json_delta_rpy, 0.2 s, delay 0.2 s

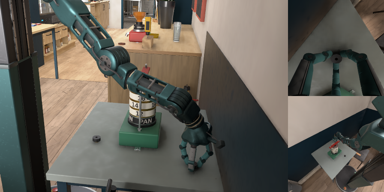R 596 -227 16, 0 0 -100, -97 -24 0, 25, tips 0 -20 152, 18 10 152, -19 11 152. Base. Camera 471 -1029 561, -6 93 -36, 100 8 4

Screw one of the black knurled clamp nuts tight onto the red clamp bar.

{"arm": {"position": {"x": -0.3, "y": 0.0, "z": 22.6}, "grip": 0.07}}
